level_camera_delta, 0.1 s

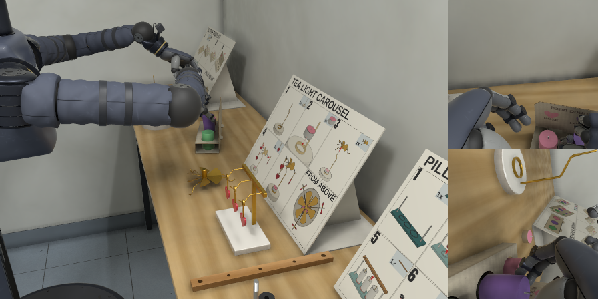R -63 490 1331, 54 79 30, -49 1 87, 34, tips 15 23 124, 23 72 125, 6 71 125, -10 43 56, -22 42 51. L -127 399 1418, 26 87 -43, -85 0 -52, 46, tips 15 -16 124, 24 -77 126, 6 -77 126, -10 -41 66, -22 -39 60. Base. Camera 1355, -1 42 91, 100 2 0

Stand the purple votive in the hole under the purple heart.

R500508499500500500485t500513498i499493499m500494499r500499500l501500500 L500500500500500500501t500500500i500500500m500501500r500500500l500500500 B500500500
